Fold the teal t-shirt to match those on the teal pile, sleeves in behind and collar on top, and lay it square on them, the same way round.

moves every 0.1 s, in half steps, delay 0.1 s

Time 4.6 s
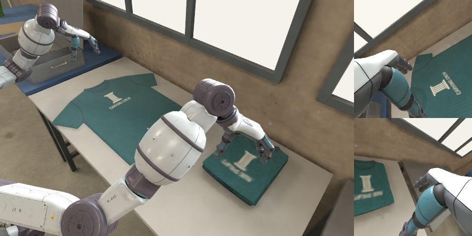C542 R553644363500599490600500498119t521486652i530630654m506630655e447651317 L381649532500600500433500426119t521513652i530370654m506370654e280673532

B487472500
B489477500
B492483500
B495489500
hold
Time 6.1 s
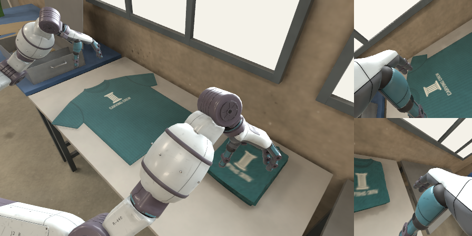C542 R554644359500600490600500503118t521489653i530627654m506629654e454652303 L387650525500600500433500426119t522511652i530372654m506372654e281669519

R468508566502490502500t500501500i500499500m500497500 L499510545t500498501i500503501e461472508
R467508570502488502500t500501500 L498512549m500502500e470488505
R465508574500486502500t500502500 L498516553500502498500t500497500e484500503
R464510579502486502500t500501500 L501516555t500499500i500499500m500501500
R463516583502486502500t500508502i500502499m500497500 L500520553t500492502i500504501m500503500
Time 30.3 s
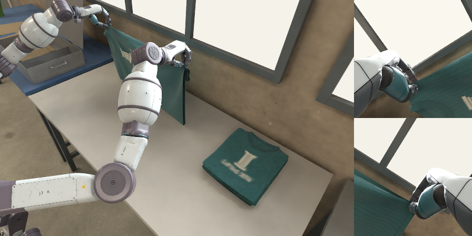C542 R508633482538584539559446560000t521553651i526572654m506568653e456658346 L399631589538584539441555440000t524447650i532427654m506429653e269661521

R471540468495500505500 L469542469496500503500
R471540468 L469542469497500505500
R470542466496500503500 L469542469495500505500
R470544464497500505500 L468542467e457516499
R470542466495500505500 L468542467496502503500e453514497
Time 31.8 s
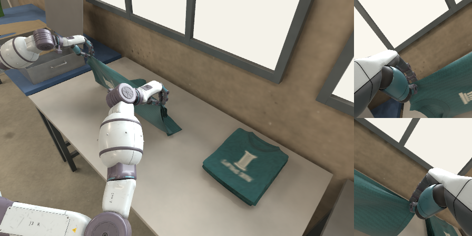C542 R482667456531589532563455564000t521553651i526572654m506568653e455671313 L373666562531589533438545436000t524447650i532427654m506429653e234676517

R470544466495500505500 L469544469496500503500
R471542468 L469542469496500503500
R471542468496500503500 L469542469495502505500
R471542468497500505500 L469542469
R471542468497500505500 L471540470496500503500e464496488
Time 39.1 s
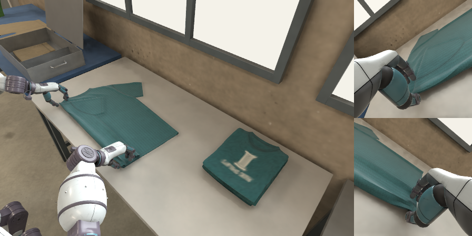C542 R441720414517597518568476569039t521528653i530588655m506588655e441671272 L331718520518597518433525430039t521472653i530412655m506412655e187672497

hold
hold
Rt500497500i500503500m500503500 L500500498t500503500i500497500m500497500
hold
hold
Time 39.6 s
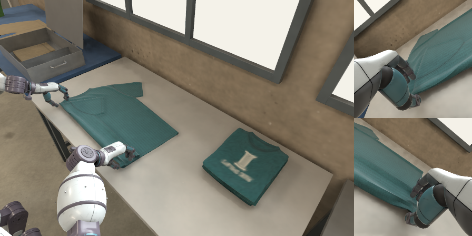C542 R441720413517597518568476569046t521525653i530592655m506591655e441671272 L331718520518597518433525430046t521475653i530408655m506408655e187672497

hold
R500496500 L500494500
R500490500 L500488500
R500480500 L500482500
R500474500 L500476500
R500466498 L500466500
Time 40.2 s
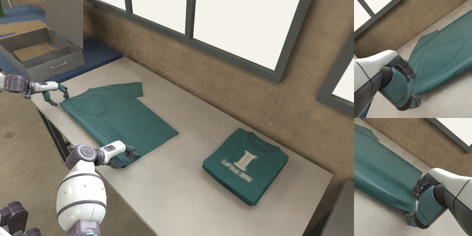C542 R441718414517597518568476569049t521524653i530593655m506593655e441671272 L331716520518597518433525430049t521477653i530407655m506407655e187672497

R500460498 L500456500
R500450500 L500450500
R500448500 L500448500
R500464500 L500464500
R500486500 L500486500
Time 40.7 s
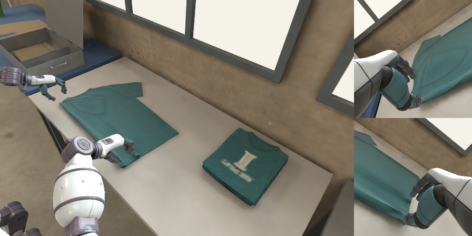C542 R441706413517597518568475569049t521523653i530593655m506593655e442668273 L331705520518597518433525430049t521477653i530407655m506407655e188670498

hold
hold
hold
hold
R508488509 L513488506498500502500
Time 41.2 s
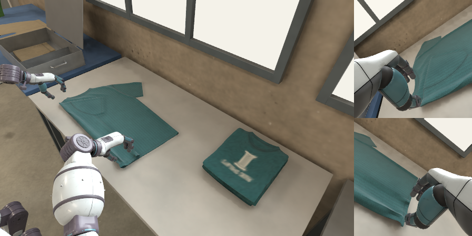C542 R441704413517597518568476569049t521523653i530593655m506593655e442668273 L331703520518597518433525430049t521477653i530407655m506407655e188669498

R519478517498500502500 L527476516497500505500
R526472524496500503500 L538470522497500505500e552516532
R528470526494500503500 L543468526497500505500
R531466527494500503500 L545464527495500505500
R535464531495500505500e520500539 L549464529495500505500
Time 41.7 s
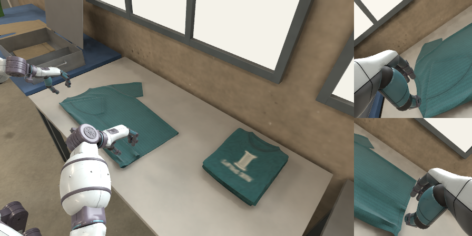C542 R446698418515598515568479570049t521523653i530593655m506593655e445669279 L339696525514598515432521430049t521477653i530407655m506407655e198673504

R540466536497500505500 L556466534495500505500
R543470540495500505500 L563470537495500505500
R545478543495500505500 L567476538495500505500e590508532
R548484545497500505500 L569480542497500505500e590504528
R550488545496500503500 L572482543499500504500e587502525
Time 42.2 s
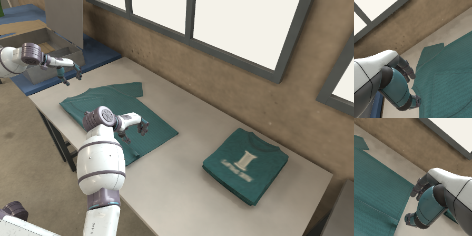C542 R457690428510599510569486571049t521523653i530593655m506593655e450670292 L355688534509599509431513429049t521477653i530407655m506407655e221678514

R552490546496500503500 L573484541496500503500
R552490548496500503500 L576486543496500503500
R553492550497500505500 L576488545498500502500
R553494550497500505500 L576490545498500502500
R554494548496500503500 L574488545498500502500e584486509
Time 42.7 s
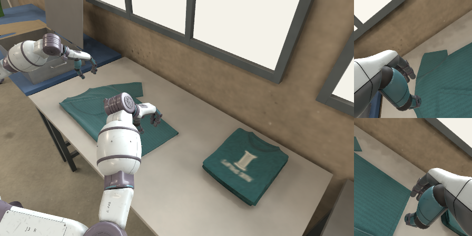C542 R471688441505600506570492571049t521523653i530593655m506593655e454672307 L375684545506600505430508429049t521477653i530407655m506407655e245678519

R552494548496500501500 L572490543499500504500e582482505
R550494547498500502500 L569492542498498502500e579484501
R548494545498500502500 L567496538498498502500
R545498541496500503500 L563498537498500502500
R541498538 L558496535
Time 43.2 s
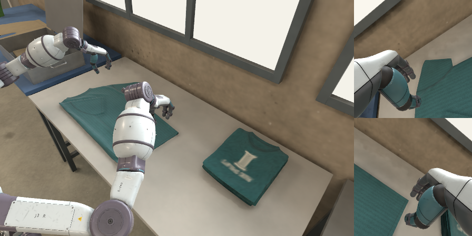C542 R485687453501600502569498572049t521523653i530593655m506593655e456671323 L394682556501600501430502429049t521477653i530407655m506407655e268674520

R538498534498502500500 L554500532500500500500
R533500531 L547498527500500500500
R528500526500500500500 L540500524500500502500
R517498516 L523502515
R507498505 L507500505
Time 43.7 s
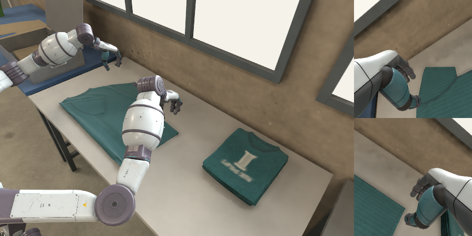C542 R494687461499600500570500572049t521523653i530593655m506593655e456670335 L407682563499600500430499429049t521477653i530407655m506407655e284671518

hold
hold
hold
hold
L502502502
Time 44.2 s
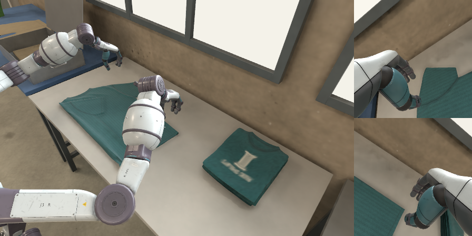C542 R494687462500600500570500572049t521523653i530593655m506593655e456670336 L407681563500600500430500429049t521477653i530407655m506407655e285670518

R500500500 L502502502
hold
hold
R502508502 L513506506
R505516503 L526510510
R509522505 L536514512e531492493
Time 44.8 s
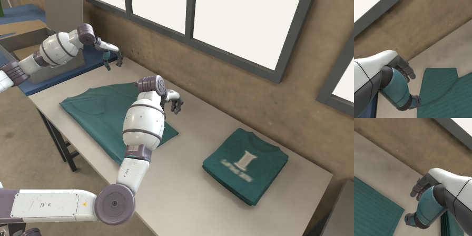C542 R494687462500600501570500572049t521523653i530593655m506593655e456671336 L408682564500600500430500429049t521477653i530407655m506407655e286671517

R511524506498502500500 L539516514
R509524507 L541520516
R509526507 L543522517
R509530505 L543526517
R509532505 L545528517500502498500
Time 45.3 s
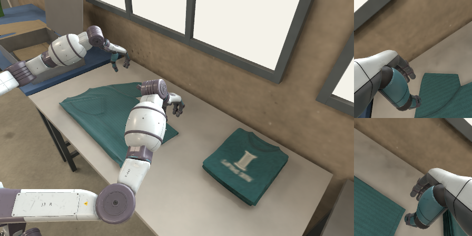C542 R496693463500600500570500571049t521523653i530593655m506593655e456673337 L418687568499600500430499429049t521477653i530407655m506407655e297669514

R509534505502502500500 L543532517
R509534507 L543534515
R509536505500502500500 L539536514
R507536505 L537538514502502500500
R507536503 L530542513
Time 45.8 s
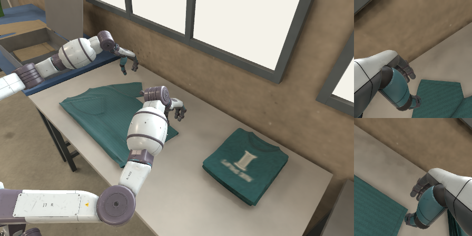C542 R499703465500600500571500570049t521523653i530593655m506593655e455676337 L430695572500600499429499429049t521477653i530407655m506407655e310670509

R505536503 L526542510
R502538500500502500500 L519542507
R500536500 L515542506e509510492
R500534500 L509542503502502500500
R500532500 L504540501
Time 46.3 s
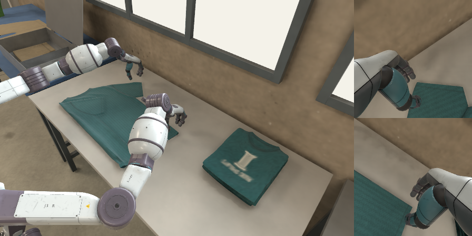C542 R500712465500600500572500570049t521523653i530593655m506593655e455680337 L436706574500600499429499430049t521477653i530407655m506407655e317672505

R500532500 L502540500
R500530500 L500540500
R500528500 L500538500
R500524500 L500536500
R500522500 L500532500
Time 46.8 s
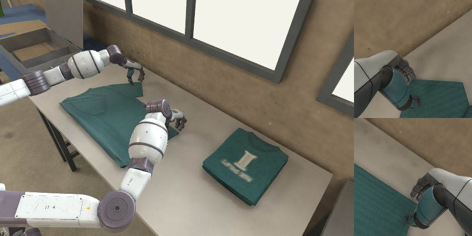C542 R500720465500600500572500570049t521523653i530593655m506593655e454684336 L437717575500600500428500431049t521477653i530407655m506407655e317677505

R500518500 L500526500
R500510500 L500516500
hold
hold
hold
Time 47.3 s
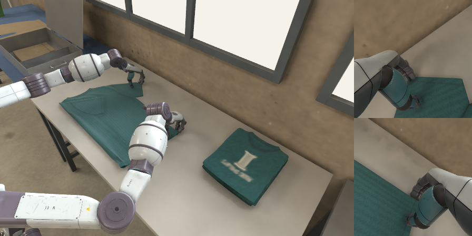C542 R500723465500600500572501570049t521524653i530593655m506593655e454685336 L437722575500600500428500431049t521477653i530407655m506407654e317679504

Rt501501500i500499500m500499500 L498506500t500498500
R500508498t501507499i500496499m500497499 L498506498t501490499i500505499m500503499
R497508496t500501500i500499500m500498500 L498506498t502478496i500514498m500507499
R497506496t500504500i500496500m500496500 L497506496t503466491i500522495m500512497
R498506498t501506500i500496500m500498500 L498506498t503467488i500523494m500513496
R498506498t502521496i500486497m500493498 L498504498t502478493m500511498
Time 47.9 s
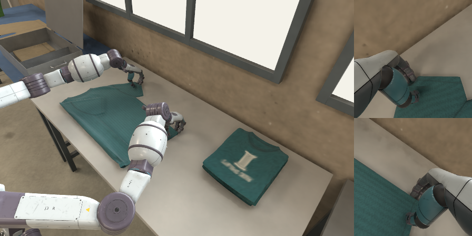C542 R499723464499600500572501570043t521527653i530591654m506590655e454685335 L436722574500600500428500431020t523457650i530419652m506414653e315680505

R498506498t504534490i499478494m501488496 L498500498t500495499i500506499m500506500
R498506498t504534488i499478493m501487496 L497500496t500501502i500503501m500501502
R498504498t502523491i500484495m500489497 Lt499505503i500502501
R497500496t501512496i500489497m500493499 L496502499t499506503i500501501
R497500496t501510497i500490498m500496500 L495502497t499508503i500498501m500499501
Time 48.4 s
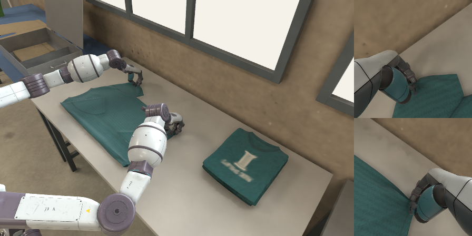C542 R498724464500600500572500570000t524553646i529573650m506576650e454685334 L436722573500600500428500431002t523447648i530427652m506423652e314681505

R497500496t500508498i500490498m500497501 Lt499511504i500496502m500498502
R498502498t500505499i500492498m500498501 L498504498t499512503i500494502m500498502
R498502498t499501501i500494500m500499502 L497504496t499508502i500496501m500499501
R497502496t499498502i500496500m500500501 L495504497i500498501m500500501
R497502496 Lt500500501
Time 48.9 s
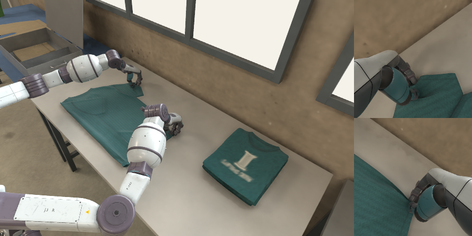C542 R498724463500600500572500569000t524553648i530573653m506572652e454685333 L435722573500600501428500431018t521460653i530423654m506421654e312682506

R497504496t499499501m500499500 L498506498t501496500i500501500m500501500
R498504498 L497506496t502482495i500510497m500506498
R498504498t500505498i499494498m500497499 L497506496t504470488i499519493m500511495
R497504496t500509497i499491497m500496499 L497506496t504466485i499522491m500512495
R497504496t502520492i499484494m500493497 L497502496t503475488i499517493
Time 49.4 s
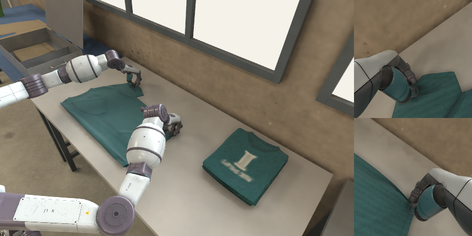C542 R497724462500600500572500570000t523551650i530571653m506572653e454685332 L434722572500600500428500431000t522448650i530429652m506427653e311682507

R497504496t503524489i500481492m500492497 L495502497i500518493
R497504496t503525488i500479492m500492497 Lt504475488m501504499
R497504496t503526488i500478491m501492497 L498504498t504475488i500520492m501505499
R497504496 L497504496t504475488m501506498
R496504499t503527487i498478490m501494497 Lt504475488i499521492
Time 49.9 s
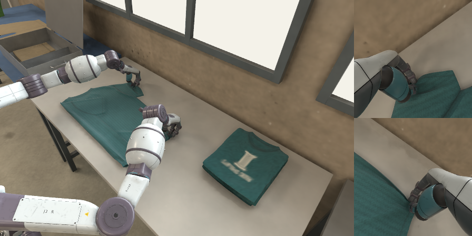C542 R496724461500600500572500570000t523553650i531571654m506566651e454685331 L433722571500600500428500431000t522446649i530428653m506431651e310683507

Ri497477490m500493497 L498504498t504474488m500507498
L500504500
Lt504473487i498522491
Rt504527487i500476490 Lm500508497
Lt505472487
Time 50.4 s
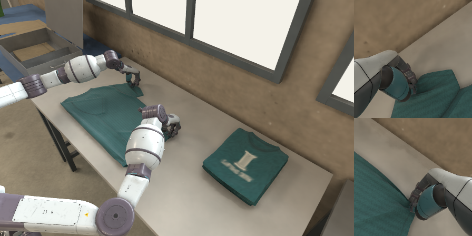C542 R495724461500600500572500570000t521554650i529571654m506565651e454685331 L433722571500600500428500431000t521446650i530429654m506432652e309683507

Li501523491
Rm501493498 Li502523490
Lt506471486i502524490m501509496
Rt503527487m501493497
Ri496477490
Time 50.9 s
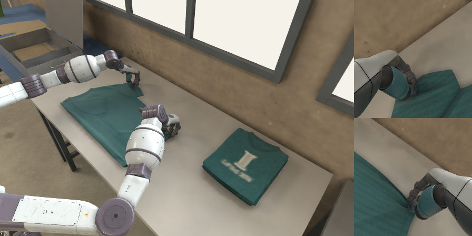C542 R495724461500600500572500569000t523554650i533570654m506564652e454685331 L432722571500600500428500431000t521445650i531429654m505433653e309683507

Rt503528487
L502504498t504472486
R500500500t503528486i490481491m500492496 L501494496500500500500m501508496
R500496500502500500500i489482492 L499482496502500498500e491490508
R500490500 L497468494
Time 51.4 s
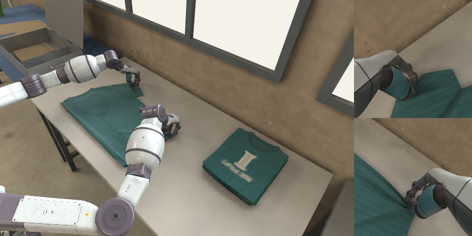C542 R495724461500600500572500570000t522556650i539566653m506564652e454685331 L432722570500600500428500431000t523444650i535430654m505434652e309683508

R500486498502500498500i493479490 L495462493502500498500
R500484498502500498500t506528486 L492460491502500498500t503472486
R500484498502500498500i496477489 L491458491502500498500
R500482498502500498500i501476489 L490454487502500498500
R498480498504500497500 L485454484504500497500
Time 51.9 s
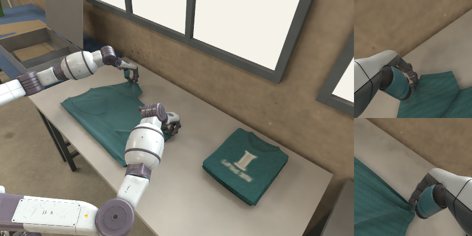C542 R495720461501600502572498569000t520555650i529568654m505564652e454684330 L431712569502600502428503431000t523444650i535430654m506434652e304680510

R495480497504500497500m501491496 L481452483504500497500
R495478495503500495500 L478450479503500495500e466488516
R495478493503500495500 L476450476503500495500e462486516
R492478491505500495500 L473452472504500497500
R490480489505500495500 L471456470502500498500
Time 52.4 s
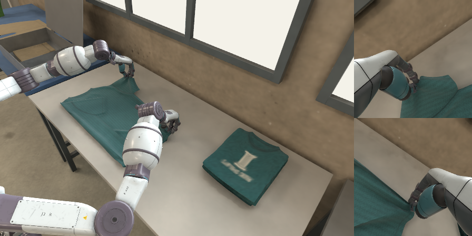C542 R494715460505600505572493569000t520555650i529568654m505564652e454682327 L426699563506600506428509431000t523444650i535430654m506434652e296678514

R488484490505500495500 L469462471501500496500
R490486489505500495500 L467468471503500495500
R488488490505500495500 L467472469504500497500
R490490489503500495500 L467474469503502495500
R490492489503500495500 L467478469503500495500
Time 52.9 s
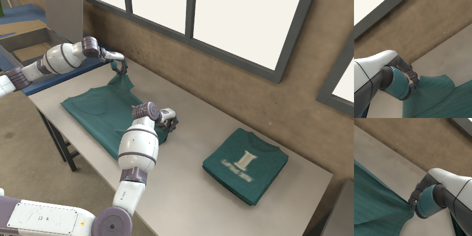C542 R492710457510599510571486569000t520555650i529568654m505564652e454682321 L418689555510599510429514431000t523444650i535430654m506434652e286678517

R490492489505500495500 L467482469504500497500e463496508
R490494489i500476489 L469484469504500497500
R490494489504500497500 L469486471501500496500
R490496489503500495500m501491496 L472492474502500498500
R492498491503500495500t505530485 L474494478502500498500
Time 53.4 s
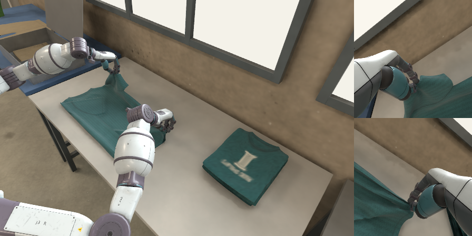C542 R489708455513598513571481568000t521555651i532567654m505564653e454682316 L409684547514598514430520432000t523444650i535430654m506434652e275679518

R493500493 L478494479502500498500
R497500496502500500500
L495500497
hold
R500500500m502490495
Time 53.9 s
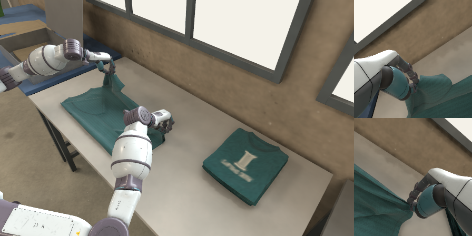C542 R488707453516598515570478568000t521555651i532567654m505564653e453682314 L405683543516598515430522432000t523444650i535430654m506434652e270680519

hold
hold
Ri496476489m500490495 L500498500
R498498498 L500498500
hold
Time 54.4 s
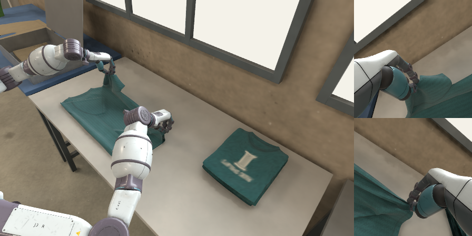C542 R488707453515598515570478568000t522555651i532567654m507564653e453682314 L405683543516598515430522432000t523444650i535430654m506434652e270680519

hold
Rt505531485 Lm501509496
hold
hold
Rt505531484i496476488 Lt503472486
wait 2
L495500495i494523490
R497500496 L486500486502500498500
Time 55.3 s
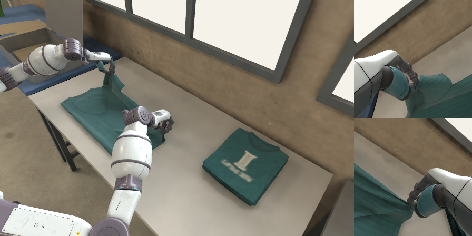C542 R488707453515598515570478568000t522555651i532567655m506564653e453682313 L405683543516598515430522432000t523444650i535430654m506434653e270680519

R495500495502500498500 L479502481t503471485
R493500493 L476504477502500498500i489518491m501508496
R493502493504500497500 L476504476e472498502
R493504493504500497500 L474506474502500500500i490520491e468500501
R493504493504500497500 L471506472502502498500i495524489
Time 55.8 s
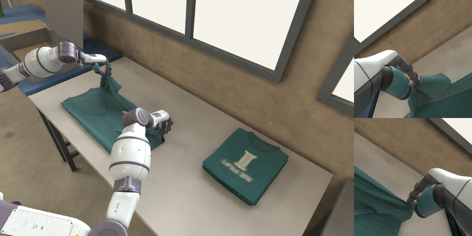C542 R487707452517597517570476567000t522555651i532567655m506564653e453682311 L399683538517597517431524432000t523443650i534430654m506435652e264681519

R492502491504500497500 L469508471502500498500i498527488
R491504491502500498500 L469514469502500498500
R491506491501500496500 L469514469504500497500
R492506491503500495500 L467516469
R491506491504500497500 L465518469502500500500
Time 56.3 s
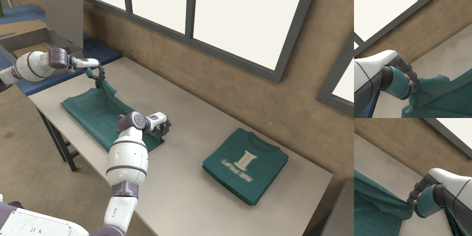C542 R484708450520596519569472567000t522555651i532567655m506564653e452682307 L391686530520596519431528433000t525443650i534429655m506436652e255684518

R490508489504500497500 L464520467502500498500e461504496
R490510489504500497500 L466526467502500498500
R491510491504500497500 L467530469
R492510491504500497500 L467534469502500500500
R492512491502500498500 L469534469502500498500
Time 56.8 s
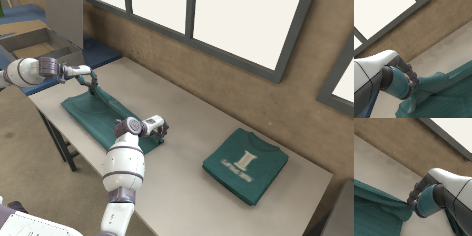C542 R482710447523595522568468566000t521555651i532567655m506564653e451683303 L382692522522595521432531434000t525443650i534429655m506436652e244687517

R491512491502500498500 L471534470502500498500
R493510493503500495500 L471534472
R495510493 L474534474500500500500
R495512493502500498500 L476532477502500500500e468504493
R493512495502500498500 L478534477t502472486
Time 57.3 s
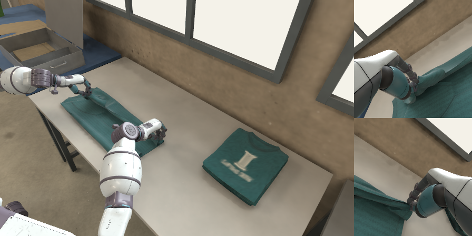C542 R480713445525594525567465565000t521555651i532567655m506564653e450684299 L374701514524594523432533434000t524443650i534430655m506436652e235691514

R493510495502500498500 L479532481
R495508497502500500500 L481530481500500498500
R497510496502500500500 L483528484
R497510496502500498500 L483528484m500508496
R497508496502500498500 L486526488502500500500t502472485
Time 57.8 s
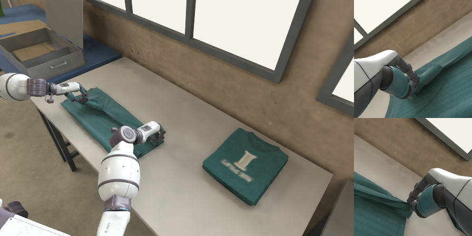C542 R479716444526593526567463564000t521555651i532567655m506564653e449685297 L369709509525594524432534435000t524442651i534430655m506436652e228693512

R495506497 L488524488
R498504498 L492516491
hold
hold
hold
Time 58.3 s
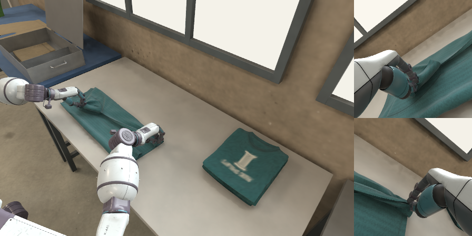C542 R478717444527592527566462564000t521555651i532567655m506564653e449685296 L366714507525594525433535435000t524442650i534430655m505436652e225695511

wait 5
L500498502
R502496502 L505488507
R505492505 L512478512498500500500
R509490509498500502500 L519470517498500502500
R510488511497500505500 L524466521498500502500e529482514
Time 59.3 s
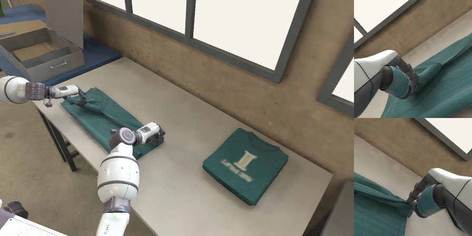C542 R479716444527592527566462564000t521555651i532567655m506564653e449685297 L367712508525594524433535435000t524442650i534430655m505436652e227694511

R512486510495500505500 L524462524498500502500
R512486512495500505500 L526460526498500502500
R512486514497500505500 L531458529496500503500
R514488514497500505500 L533460531496500503500
R517490516494500503500 L536460535496500503500
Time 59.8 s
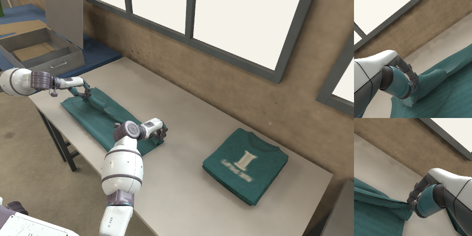C542 R481713447523594523568467566000t521555651i532567655m506564653e450684302 L374702515522595522432531434000t524442651i534430655m505436652e236690515

R517490516494500503500 L538464536
R515492518497500505500 L541466538498500502500e544480511
R517494516497500505500 L541468540496500503500
R517492518 L541470538496500503500
R517494516496500503500 L541474538496500503500
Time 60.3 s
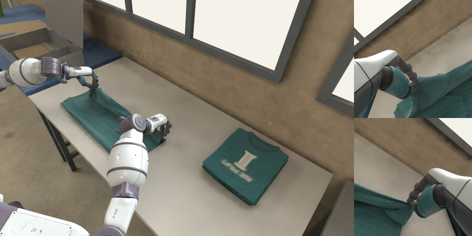C542 R486711451519596519569473567000t521555651i532567655m506564653e452684309 L385692524520596519431527433000t524442651i534430655m505436652e248686518

R515496516 L541474538498500502500
R515496516498500502500t505531484 L539478538498500502500
R514496514498500502500 L534482535498500502500e535484504
R512496512498500502500e505490519 L531486531e531484503
R510498513498500502500 L527488528500500500500
